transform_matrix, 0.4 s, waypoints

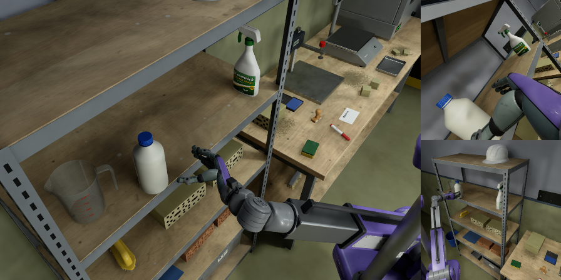R 150 736 589, 36 93 -9, 93 -36 0, 93, tips 15 -10 122, 21 104 119, 4 105 123, -13 105 119, -28 101 98. Camera -466 726 1300, 70 -6 -71, -8 -100 -1
matrix: 0.035 0.934 0.357 0.150 0.086 -0.358 0.930 0.736 0.996 -0.001 -0.093 0.589; gripper: 0.093; thumb: 0.015 -0.010 0.122; index: 0.021 0.104 0.119; middle: 0.004 0.105 0.123; ring: -0.013 0.105 0.119; little: -0.028 0.101 0.098

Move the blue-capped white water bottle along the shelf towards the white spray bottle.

matrix: 0.032 0.940 0.341 0.140 0.079 -0.342 0.936 0.741 0.996 -0.003 -0.085 0.589; little: -0.028 0.102 0.099
